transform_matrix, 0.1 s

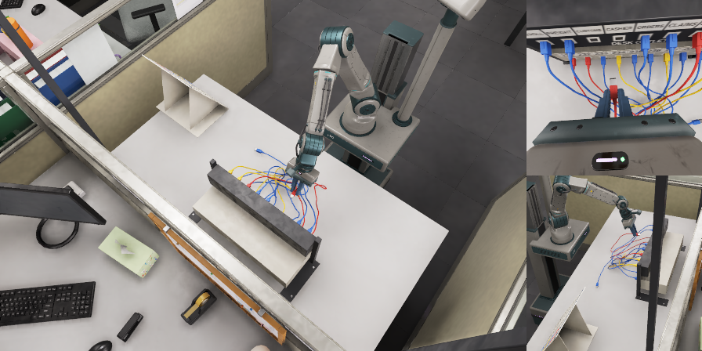R 574 24 208, 37 2 -93, 4 -100 -1, 13. Base. Camera 1088 348 1431, -35 -33 -88, -63 77 -4
matrix: 0.929 0.035 0.370 0.574 0.029 -0.999 0.022 0.024 0.370 -0.009 -0.929 0.208; gripper: 0.013
base: 0.000 0.000 0.000

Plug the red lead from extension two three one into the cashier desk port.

matrix: 0.928 -0.006 0.373 0.608 -0.008 -1.000 0.005 0.011 0.373 -0.007 -0.928 0.204; gripper: 0.000
